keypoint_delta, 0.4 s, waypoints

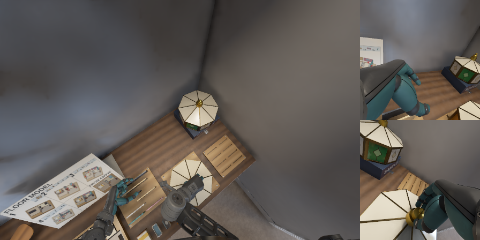R 60 786 -20, 3 100 2, 84 -3 54, 24, tips 12 27 123, 24 67 125, 6 65 124, -10 40 61. L -220 751 -42, 66 67 35, 47 0 -88, 32, tips 15 -14 124, 15 -79 126, 6 -44 74, -10 -40 66. Base. Head -7 69. Camera 1739, 0 93 36, 100 0 0

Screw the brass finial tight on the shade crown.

R506500499523501469459500540t503494501i500507501m500509502r500500506 L501500500503500496499501504t500500500i500500500m500500500r500500500 B500500500
